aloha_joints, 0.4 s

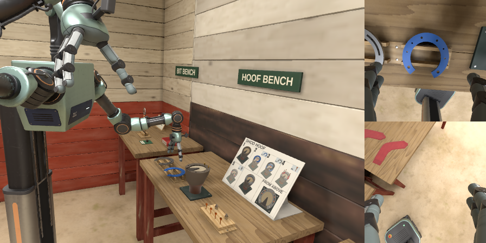R joints 42 100 113 -92 112 -46, 371 -542 635, 33 -34 -88, -54 -83 12, 126, tips 0 -75 146, 12 74 147, -12 74 147. L joints 22 27 79 25 -103 111, 518 419 145, -1 0 -100, 43 -90 0, 126, tips 0 75 145, 12 -74 147, -12 -74 147. Torso joints 840. Base. Camera 504 -986 675, 3 97 -22, 100 -2 4
[0.391, 0.464, 1.387, 0.442, -1.805, 1.934, 1.00, 0.000, 0.075, 0.145, 0.012, -0.074, 0.147, -0.012, -0.074, 0.147, 0.734, 1.751, 1.964, -1.608, 1.962, -0.797, 1.00, 0.000, -0.075, 0.146, 0.012, 0.074, 0.147, -0.012, 0.074, 0.147, 0.840, 0.000, 0.000, 0.000]

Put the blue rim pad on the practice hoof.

[0.370, 0.407, 1.225, 0.374, -1.608, 1.874, 1.00, 0.000, 0.075, 0.145, 0.012, -0.074, 0.147, -0.012, -0.074, 0.147, 0.722, 1.763, 1.962, -1.601, 1.948, -0.796, 1.00, 0.000, -0.075, 0.146, 0.012, 0.074, 0.147, -0.012, 0.074, 0.147, 0.840, 0.000, 0.000, 0.000]
